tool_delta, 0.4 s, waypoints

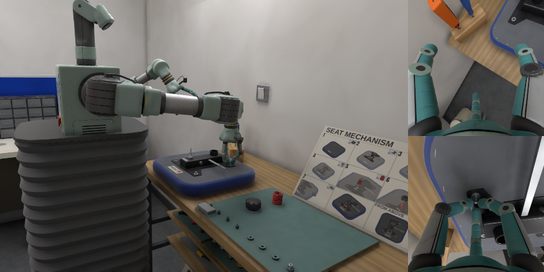R 122 404 1208, 0 100 0, -99 0 15, 10, tips 0 -14 146, 11 7 146, -11 6 146. L -84 213 1503, 59 81 -4, -4 -1 -100, 142, tips 0 82 147, 71 -41 147, -71 -41 147. Base. Camera 479, 1 24 97, 100 -3 0

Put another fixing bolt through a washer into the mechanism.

R500500500500500500502t500499500i501500500m499501500 L500500500 B500500500
